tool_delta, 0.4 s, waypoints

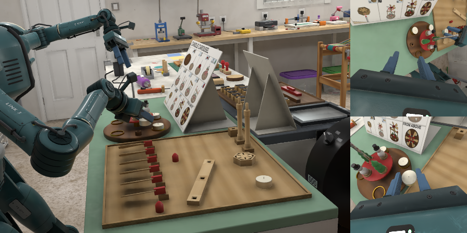R -124 361 1181, 47 59 65, 81 0 -59, 36. L -218 238 1533, 32 83 -47, -32 -37 -87, 48. Base. Camera 450, -2 29 96, 100 8 0

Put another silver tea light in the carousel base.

R515353493483501512490 L500500500 B500500500
